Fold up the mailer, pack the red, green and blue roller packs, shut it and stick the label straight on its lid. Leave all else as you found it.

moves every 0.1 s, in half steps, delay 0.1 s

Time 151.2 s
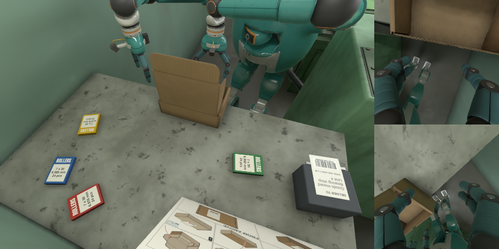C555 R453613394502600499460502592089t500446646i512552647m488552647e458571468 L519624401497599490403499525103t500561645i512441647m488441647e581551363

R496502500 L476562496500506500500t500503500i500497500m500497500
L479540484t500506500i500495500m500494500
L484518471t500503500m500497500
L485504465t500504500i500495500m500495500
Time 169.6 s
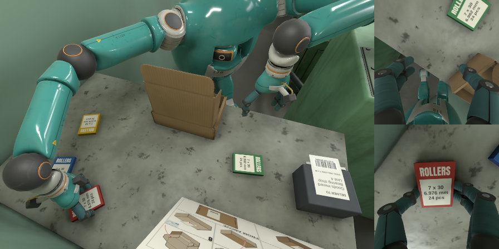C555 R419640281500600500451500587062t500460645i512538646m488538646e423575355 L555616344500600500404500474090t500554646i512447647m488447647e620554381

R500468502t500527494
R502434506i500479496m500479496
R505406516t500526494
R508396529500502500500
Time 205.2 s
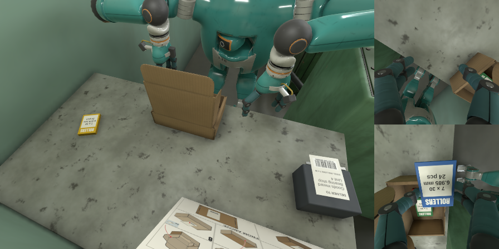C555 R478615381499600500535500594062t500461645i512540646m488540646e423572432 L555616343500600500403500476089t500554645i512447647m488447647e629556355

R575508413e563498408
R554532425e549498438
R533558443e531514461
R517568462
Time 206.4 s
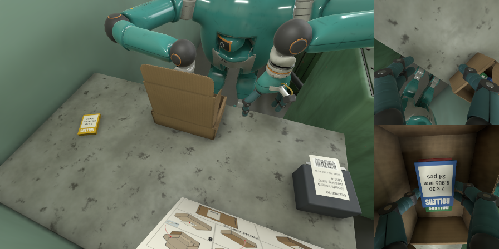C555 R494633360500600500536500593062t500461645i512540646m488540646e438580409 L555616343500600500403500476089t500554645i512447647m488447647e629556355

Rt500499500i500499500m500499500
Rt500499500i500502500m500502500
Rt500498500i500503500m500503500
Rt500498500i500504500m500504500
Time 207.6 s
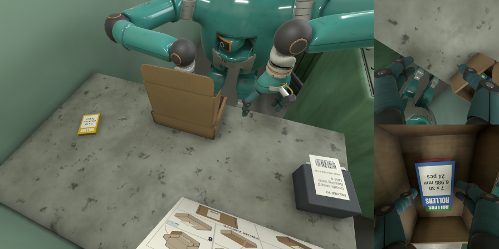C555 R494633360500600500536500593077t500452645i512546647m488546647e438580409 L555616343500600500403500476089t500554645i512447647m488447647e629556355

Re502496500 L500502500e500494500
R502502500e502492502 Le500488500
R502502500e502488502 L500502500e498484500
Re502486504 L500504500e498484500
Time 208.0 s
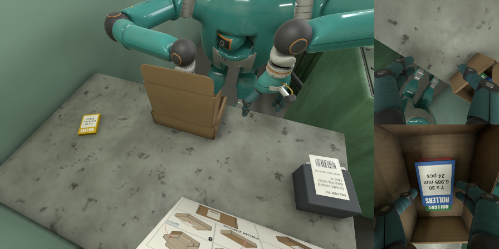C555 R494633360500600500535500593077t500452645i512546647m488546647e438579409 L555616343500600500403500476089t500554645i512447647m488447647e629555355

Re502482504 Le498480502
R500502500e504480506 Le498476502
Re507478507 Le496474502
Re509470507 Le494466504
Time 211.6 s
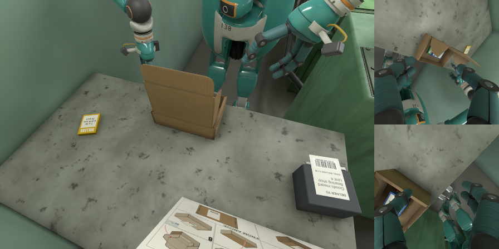C555 R459617390493600494462503592099t500442646i512557647m488557647e422545454 L540568337447585509416450480083t500550645i512450647m488450647e638526367

R486506499495458508500t500493500i500507500m500507500 L419484487501500512500t500501500i500499500m500499500
R484506495495460508500t500499500i500502500m500502500 L417484489501500512500i500499500
R479504494495460506500t500494500i500507500m500507500e497492514 L417484487499500512500
R479504490495458506500t500499500i500502500m500502500e497490514 L419484487499500510500
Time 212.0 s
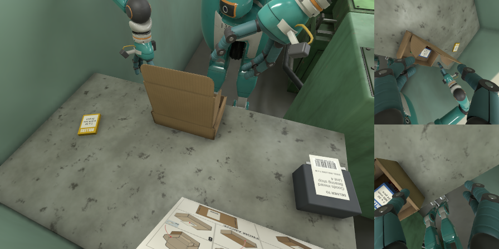C555 R455619390490599487435503576109t500436646i512562647m488562647e421545457 L522565334440579510421443479084t500551645i512450647m488450647e624528363

R477504486495458508500t500493500i500507500m500507500 L421484487499502510500
R476504480495458508500t500498500i500501500m500501500 L419482487499502512500
R474506472497458508500t500493500i500508500m500508500 L419484487501500512500
R473506462497458506500t500494500 L421484487501500510500
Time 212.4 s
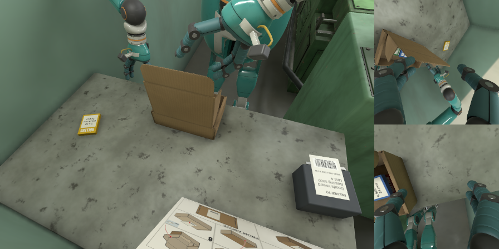C555 R450619386489597480414501552120t500431646i512568647m488568647e421543460 L504561331434574511425437481084t500551645i512450647m488450647e609530361

R469514440497464506500 L429492488499500510500
R467522416496472504500 L439504489499500510500
R470528404498482502500 L461522491
R474530404 L484538495
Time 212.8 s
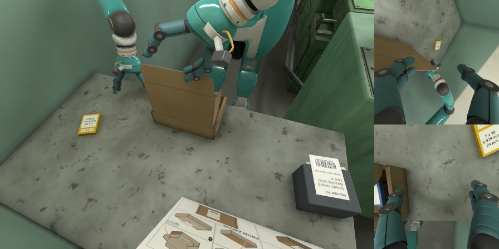C555 R443623371491597476404498529126t500425646i512575647m488575647e422547454 L489560329429570512430432481084t500551645i512450647m488450647e593532363

R479526415 L498540498
R486520433e527518444 L500534500
R493512460 L500518500
R497504486 L500508502
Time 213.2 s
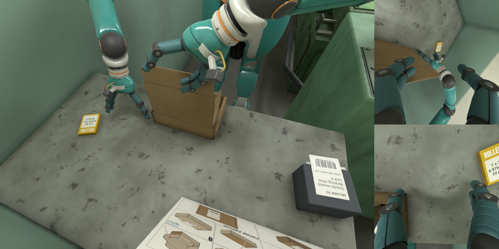C555 R439628355491597476404498528126t500425646i512575647m488574647e428553440 L488568328429570511430431481084t500551645i512450647m488450647e592536362

hold
hold
hold
hold
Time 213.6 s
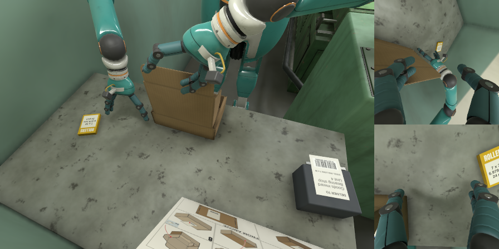C555 R438629354491597476404498528126t500425646i512575647m488574647e428554439 L488569328429570511430431481084t500551645i512450647m488450647e592537362

hold
L508498523502500500500
L518500549504500500500
L526502570510500497500e554480494
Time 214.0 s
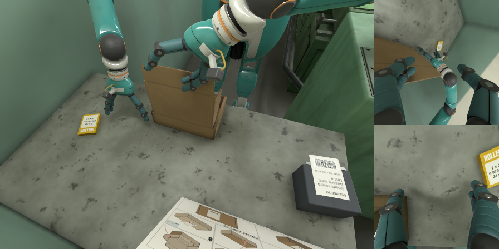C555 R438629354491597476404498528126t500425646i512575647m488574647e428554439 L489568332429570512430432480084t500551645i512450647m488450647e594537362

L531504584516504495500
L532508594517508493500
R504502498502500500500 L534520597517508493500
R531504487506500500500 L534534595
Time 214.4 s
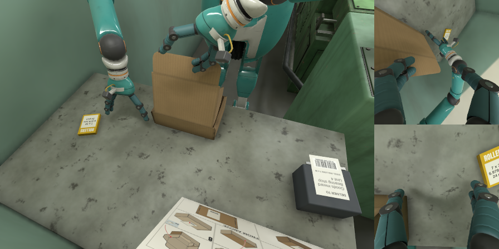C555 R438629354491597476404498528126t500425646i512575647m488574647e428554439 L496570350432570521427437476084t500551645i512450647m488450647e605533361

R564504475508500497500 L536548591504502498500
R593506464510498497500 L533560588
R609510459512498497500 L531572580
R615512456514498495500 L526584570e520508500
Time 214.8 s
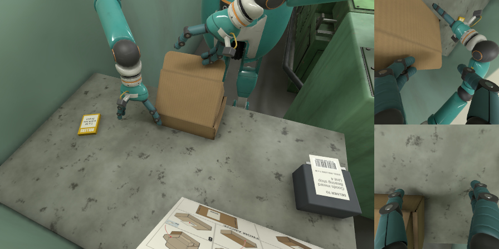C555 R454630348493598482404498527126t500425646i512575647m488574647e434556430 L503581370433571524425438475084t500551645i512450647m488451647e615533361

R613510454514500495500 L523590560m500497500e508510499
R607510463512500497500 L518594551500500498500e496516496
R596510474510498497500 L516598543500500496500m500497499e481520494
R561504491506498498500 L509586531500500494500m500499500e474514496
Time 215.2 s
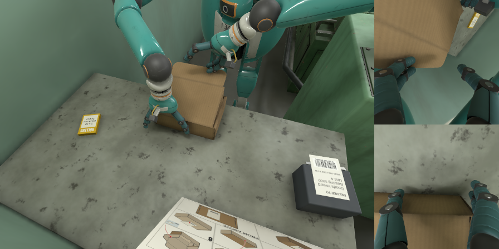C555 R478633340497600492404499526126t500425646i512575647m488574647e451559414 L508601382434571524425439474084t500551645i512451647m488449647e617536360

R527500506 L504570522497500492500m500501500
R507498509 L501550512i500498500
L500542504i500497500
L500540498500500502500
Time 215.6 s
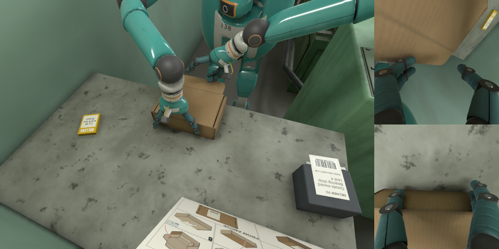C555 R484633340498600493403499526126t500424646i512575647m488574647e455560410 L509615387437574523423442475084t500551645i512451647m488449647e612539360

L502544496502500504500
L502548496502500506500i500496500
R500502500 L502546496503500510500i500494500
L501538490503500512500i500492500
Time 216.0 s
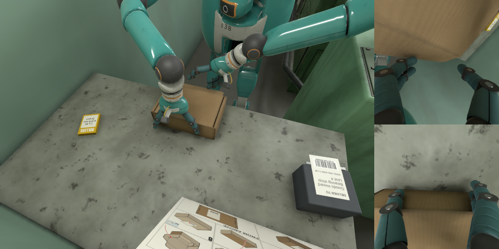C555 R484633340498600493404500526126t500425646i512575647m488574647e455560410 L509624386435572524424440474083t500551645i512454647m488449647e612545359

L502526482505500514500i500492500
L500506476503500514500i500492500
L498488474503500514500i500492500
L496474472501500510500
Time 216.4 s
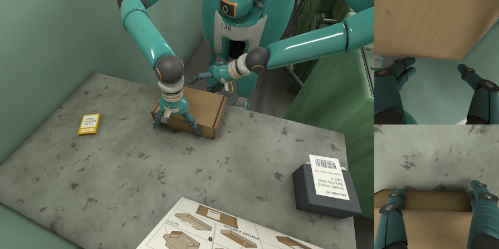C555 R484633340498600493404500526126t500425646i512575647m488574647e455560410 L509627384429565527430434472085t500551645i512449647m488449647e616554359

L498468472499500506500i500497499
L496474480i500502500
L499488488i500506500
Li500507500
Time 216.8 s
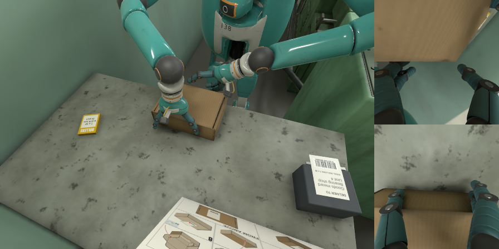C555 R484633340498600493404500527126t500425646i512575647m488574647e456560410 L508622381426562528432433471089t500551645i512441646m488449647e620557359

Rt500501500 L499496492i500509500
Rt500501499 Li500509501
L497494492i500510501
L495482486i500510501
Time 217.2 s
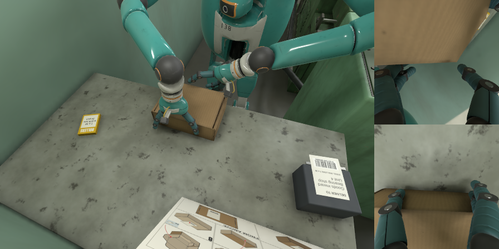C555 R484633340498600493404499527126t500427646i512575647m488574647e456560410 L508622381427562528432433471087t500551645i512444646m488449647e620557359

Rt500498499 L492468481496500502500i500510501
L492460479492498505500i500511501
Rt500497500 L492458479490496505500i500511501
L490464477490496505500
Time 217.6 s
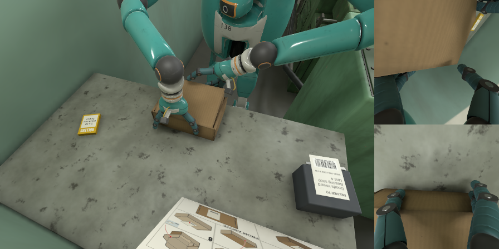C555 R484633340497600494404499527126t500427645i512575647m488574647e456560410 L508616378426562525433431472086t500551645i512448646m488449647e621554359

L488472475490496503500i500509500
L486486479488496495500e474452498
L483496485485496485500e452434500
L481504494482496475500i500505500e432426506
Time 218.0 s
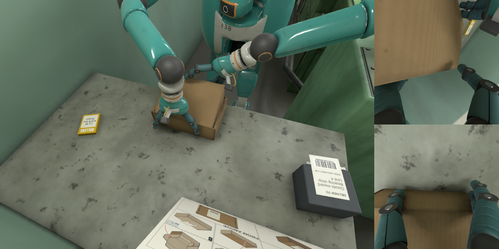C555 R484633340498600494404499527126t500424645i512575647m488574647e455560410 L506612374427565518432431475083t500551645i512452646m488449647e618546359

L480508500481496467500i500504501e421430511
L484510501481496465500i500503501e421442515
L486510503481496469500i500502501
L488508503482496471500i500501500
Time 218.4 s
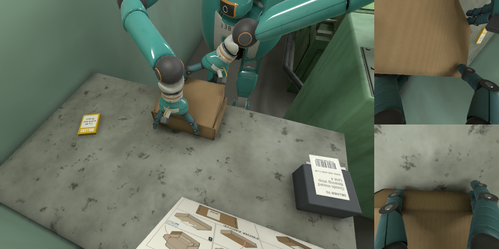C555 R484633340498600494404500527126t500424645i512575647m488574647e456560410 L503615374444582508418446480083t500551645i512453647m488449647e603533361

L488508503481496469500i500501500
L488510505483498467500i500501500
L491512509487498467500
L493512513491498465500i500502500
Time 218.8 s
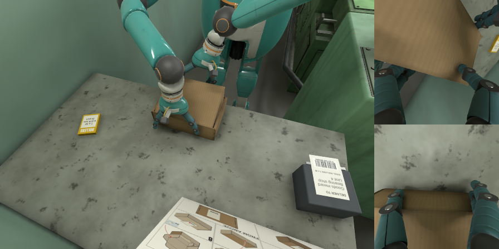C555 R484633340498600494404499527126t500424645i512575647m488574647e456560410 L501618375463593496409463483085t500552645i512450647m488449647e589526365

L495512516495500462500
L498512518497500466500
Rt500501500 L500512520502502472500
L501514518504502480500i500501500
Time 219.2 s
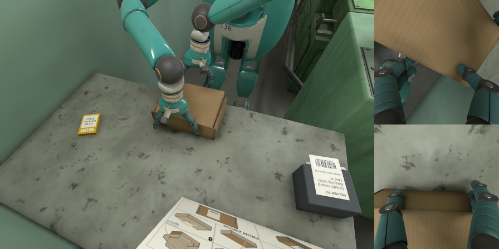C555 R484633340498600494404500527126t500424645i512575647m488574647e455560410 L501621378487599493402486483085t500552645i512451647m488449647e575526371

L503516516505500488500i500498500
L503516510
L502514504
Lt500498501
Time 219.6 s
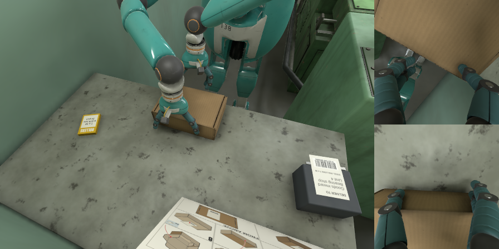C555 R484633340498600494404500526126t500425646i512575647m488574647e455560410 L502624381494600496402494483085t500552645i512450647m488449647e570529373

hold
hold
L500502500
R500498500t500499500 L500500500
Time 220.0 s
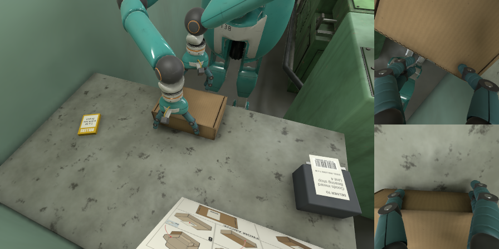C555 R484633340498600493404500526126t500425646i512575647m488574647e455560410 L502624381494600496402494483085t500552646i512450647m488449647e570530373

R498484498t500499500 L502486500t500498500
R496464496 L502466500502502502500
R494446495 L508446497500506504500t500500499
R494438495t500503500i500497500m500497500 L518436495498510504500t500498500i500502500m500503500
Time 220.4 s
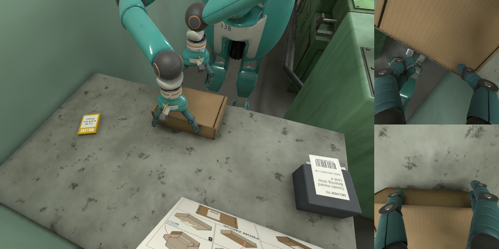C555 R483628340498600493403499526126t500424645i512575647m488574647e455558410 L502619381493600497402493484084t500550646i512450647m488449647e571528372

R494444500500502498500t500506502i500496501m500496501 L541446487494520500500t500496500i500503500m500504500e546452494
R497454506t500502500i500498500m500498500 L564464477488532499500t500499500i500502500m500502500
R497470512502502498500t500503500i500498500m500498500 L578476471484540497500t500495500i500504500m500504500
R499478512502504498500t500507502i500495502m500495502 L580480467484542497500t500500499i500502500m500502500
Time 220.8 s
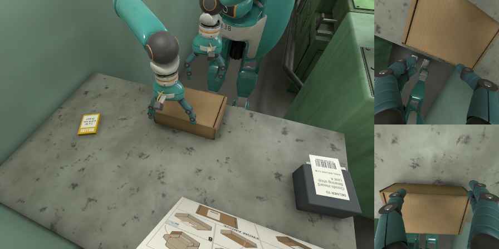C555 R482617340499600493404501527126t500428646i512571647m488571647e453552411 L513609377491599491400491503079t500548646i512452647m488452647e582518371

R501486512t500501499i500500499m500500499 L579482463484542497500t500501500i500501500m500501500
R499486512500502498500t500502499i500498499m500498499 L579482461484540495500t500493500i500507500m500507500
R501488514500502496500t500501498 L579482457484540495500t500499500i500502500m500502500e582476499
R501488514t500503499i500495499m500497499 L577482455486540497500t500495500i500505500m500505500
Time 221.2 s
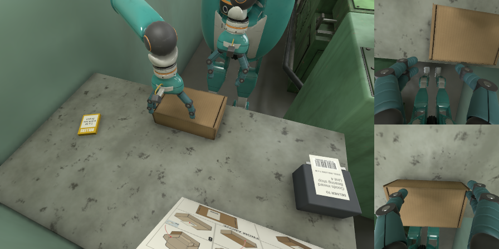C555 R482613343500600493404502529119t500432646i512568647m488568647e450550413 L530605369489598482406496534071t500544646i512457647m488457647e599513368

R499488514502502498500t500503500m500496500 L576482453486540495500
R499488512502504498500t500503500i500496500m500496500 L576482451484540495500t500493500i500505500m500505500
R499488512t500503500i500496500m500496500 L572484448481540494500t500499500i500501500m500501500
R499488514500502498500t500506500i500495500m500496500 L570488448481540492500t500498500i500503500m500503500e580500515
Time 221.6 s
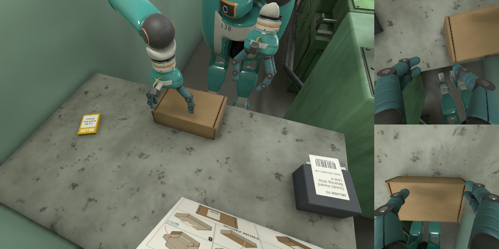C555 R482611346502600494405504531110t500436646i512563647m488564647e448549415 L547601359485595474421504561062t500540646i512460647m488460647e619510369

R501486514500502496500t500502500m500496500 L568494450481538490500t500496500i500503500m500504500e572500518
R501488512502504496500t500505500i500495500m500496500 L566498450481538488500t500498500m500502500e562502519
R501488512t500502500i500495500m500496500 L566504450481536484500t500494499i500504499m500504499e556504517
R499486510500502498500t500505500i500495500m500496500 L564508452478534480500t500497500i500503500m500503500
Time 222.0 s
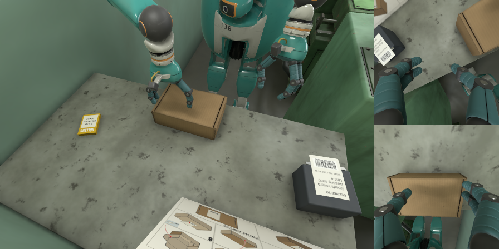C555 R483608349504600494406506533100t500441646i512557647m488559647e445548417 L561600347484593466443519580057t500537646i512463647m488463647e635511373

R499486510500502498500t500507500i500495500m500496500 L564512454476534478500t500497500
R499490510502502496500t500505500i500495500m500493500 L564516454474534478500t500491498i500508499m500508499
R499490508t500507500i500495500m500496500 L564518454474534478500t500498500i500502500m500502500
R499492508502500496500t500503500i500495500m500495500 L564518454474534478500t500492499i500507499m500506499
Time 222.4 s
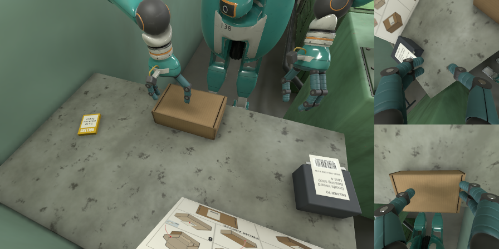C555 R482605351506600494406508534088t500447646i512551647m488553647e444546419 L576603337487587453470541586045t500530644i512468646m488469646e646513376

R499492506500500496500t500506500i500495500m500495500 L564518454474532478500t500500501i500500501m500500501
R499492506500500496500t500503500i500495500 L564518454474532478500t500493499i500506499m500506499e552534520
R499492506502500496500t500501500i500495500m500495500 L562518455476532480500t500502501i500500501m500500501e552542522
R500494506502500496500t500504500i500495500m500492500e496502502 L556518453478528482500t500498500i500503500m500502500e548542520
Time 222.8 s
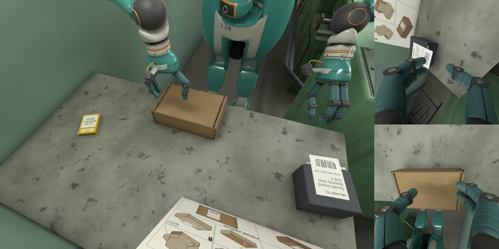C555 R482603352509599494407510534077t500452646i512546647m488548647e442546421 L590607327488580441499560580037t500526645i512472646m488472646e656519380

R500492504500500496500t500509500i500495500m500495500e497494506 L536520449485520485500i500501500e523530506
R498490504500500496500t500508500i500495500m500495500 L516522447491512491500t500490498i500507499m500507499e495518488
R496496504502500496500t500502500i500496500m500495500 L500524452496506496500t500500501i500501500m500501500e480510480
R496498504502500496500t500503500i500497500m500496500 L495520460t500492498i500508499m500507499
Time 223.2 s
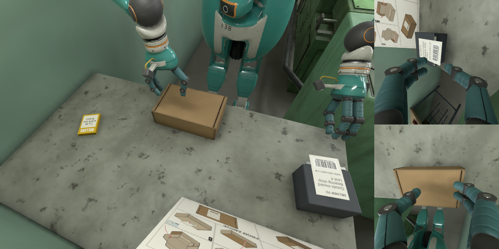C555 R482602353512599495407513534064t500460646i512540647m488541647e441545422 L596611316486575435516566573030t500522644i512475646m488475646e661525381

Rt500510498i500492499m500492499 L494506476t500503501i500500501m500501500
Rt500502500i500498500m500498500 Lm500500501
R502500500t500498500i500501500m500501500
Li500499500
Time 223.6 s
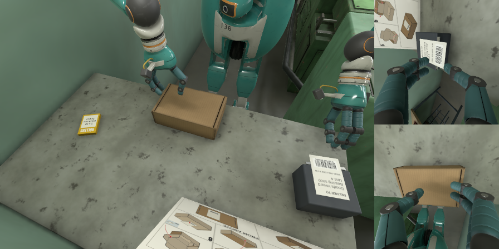C555 R482601354513599495407514534054t500464645i512535646m488536646e440545423 L595613312486574435516567573030t500524645i512477647m488476646e658527378

Rt500498500
hold
hold
L494530500496500502500
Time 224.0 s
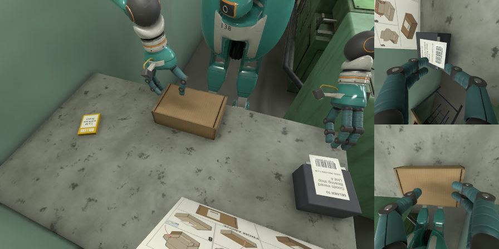C555 R482601354513599495407514534060t500461645i512538646m488538647e440545423 L595613312486574435516567573032t500525645i512476647m488475647e658527378

L490558501492500503500t500497500i500504500m500504500
L489558491492500501500t500494499i500505499m500506499
L488536477t500498500i500503500m500504500
L489520469t500493498i500506498m500506498
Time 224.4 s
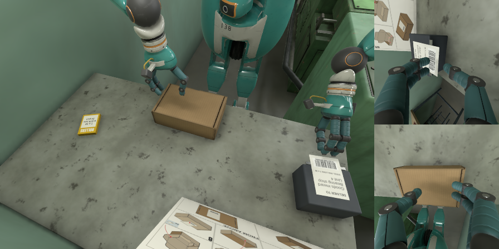C555 R482601354513599495407514534060t500461645i512538646m488538646e440545423 L594622310485571431515570570024t500521645i512480646m488479647e656533374

L491508467t500486495i500511496m500511496
L494502476t500501501i500499501m500499501
Lm500496502
Li500494502m500494502
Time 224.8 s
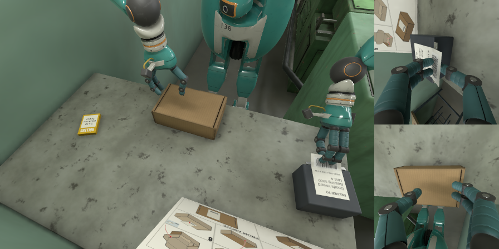C555 R482601354513599495407514534060t500461645i512538646m488538646e440545423 L592624304486571431515570570014t500515644i512484645m488484646e652535371

hold
Lt500496500i500504500m500505500
Lt500495500m500505500
Lt500495500i500505500m500505500
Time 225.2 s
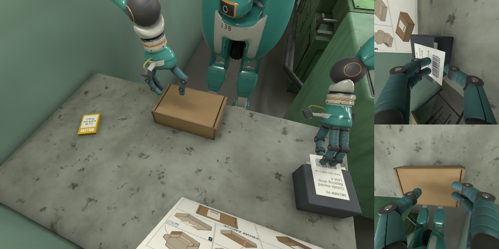C555 R482601354513599495407514534060t500461645i512538646m488538646e440545423 L592624305485571431515570569019t500519645i512482647m488483647e652535371

Lt500495500i500505500m500505500
Lt500495500i500505500m500505500
Lt500495500i500505500m500505500
Lt500495500i500505500m500505500
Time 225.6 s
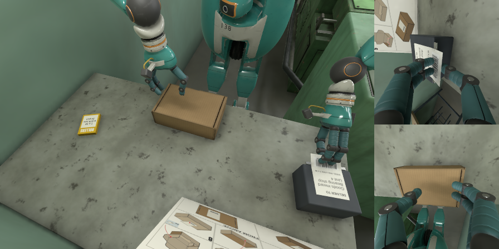C555 R482601354513599495407514534060t500461645i512538646m488538646e440545423 L592624305485571431515570570007t500512646i512488647m488489647e652535371

Lt500495500i500505500m500505500
Lt500495500i500505500m500506500
L500500500t500498499i500502499m500502499
Lt500495497i500504498m500504497
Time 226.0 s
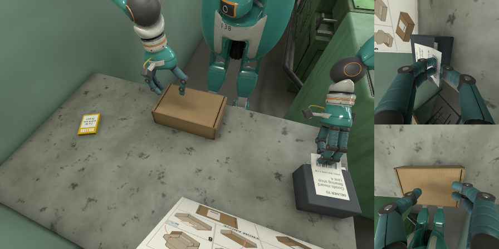C555 R482601354513599495407514534060t500461645i512538646m488538646e440545423 L592624305485571431515570569000t500509646i512492647m488492648e652535371

Lt500492495i500506496m500507496
Li500506497
L500500502
R492498501 L500492502
